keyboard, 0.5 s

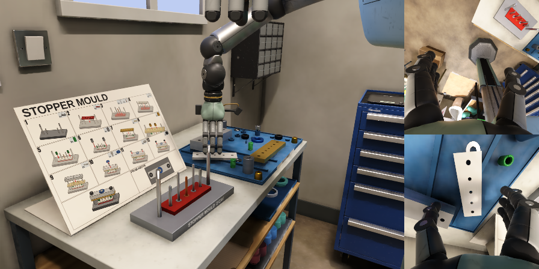R 37 352 985, 0 100 -3, -2 -3 -100, 114, tips 0 -71 145, 23 61 147, 0 61 147, -23 61 147. L 44 -28 398, 0 100 0, 15 0 99, 126, tips 0 76 145, 23 -74 147, 0 -74 147, -23 -74 147. Base. Camera 418, 0 31 95, 100 -1 0

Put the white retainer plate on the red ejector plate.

R> f5 x36 thumb 0 17 1 index 0 -18 0 middle 0 -18 0 ring 0 -18 0
